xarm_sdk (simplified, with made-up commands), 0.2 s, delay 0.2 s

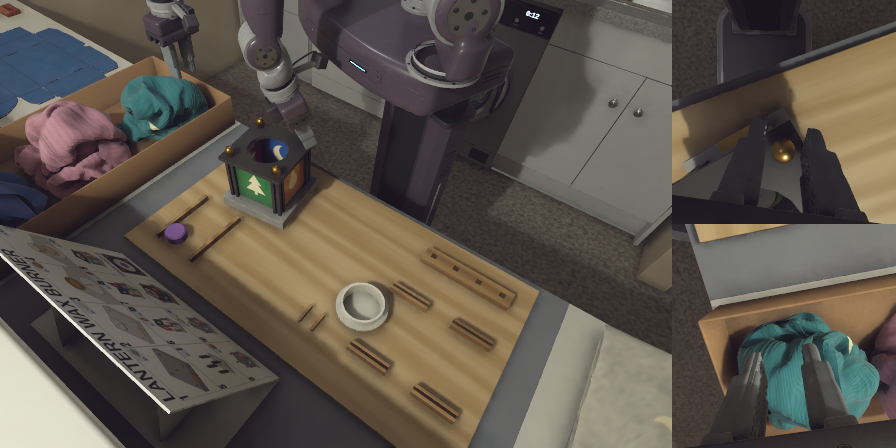R 383 -263 207, 0 0 -100, 94 35 0, 30. L 241 33 166, -35 6 -94, 17 99 0, 30. Base. Camera 595 617 720, -39 -50 -78, -83 56 6
right.set_servo_cartesian([383.0, -263.2, 206.5, 179.8, 0.0, 110.6])
right.set_gripper_position(268)
left.set_servo_cartesian([240.7, 32.8, 166.2, 179.9, -20.7, 170.1])
left.set_gripper_position(269)
base.move(0.0, 0.0, 0.0)

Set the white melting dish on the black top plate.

right.set_servo_cartesian([383.0, -263.1, 206.4, 179.8, 0.1, 110.6])
left.set_servo_cartesian([243.1, 44.2, 197.7, 179.9, -20.1, 171.1])
base.move(0.2, 0.0, 0.0)
